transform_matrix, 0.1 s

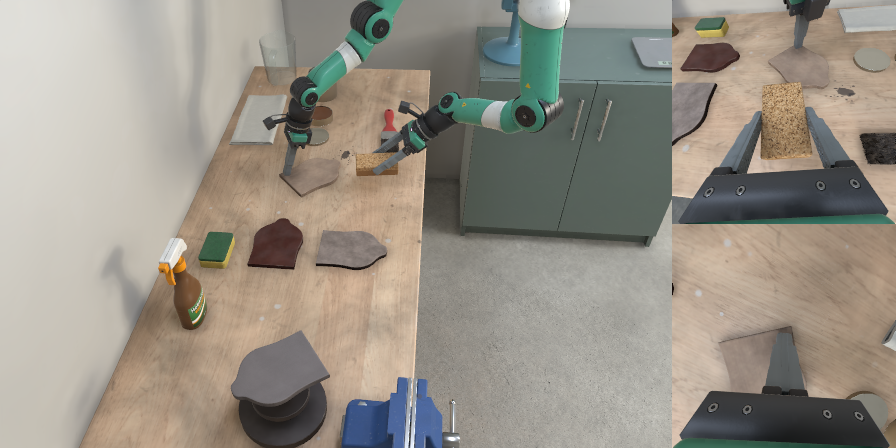R 450 -150 905, 30 -2 -95, -6 -100 1, 0. L 236 -15 961, 72 -27 -64, -35 -94 -1, 61. Base. Camera 743 1164 1954, -22 -69 -69, -93 35 -5
right matrix: 0.953 -0.057 0.296 0.450 -0.053 -0.998 -0.023 -0.150 0.297 0.006 -0.955 0.905; gripper: 0.000
left matrix: 0.594 -0.353 0.722 0.236 -0.232 -0.935 -0.267 -0.015 0.770 -0.009 -0.638 0.961; gripper: 0.061
base: 0.000 0.000 0.000

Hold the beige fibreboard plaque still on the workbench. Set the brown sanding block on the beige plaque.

right matrix: 0.953 -0.057 0.297 0.449 -0.053 -0.998 -0.023 -0.151 0.298 0.006 -0.955 0.901
left matrix: 0.581 -0.410 0.703 0.281 -0.265 -0.912 -0.313 -0.076 0.769 -0.004 -0.639 0.962; gripper: 0.051
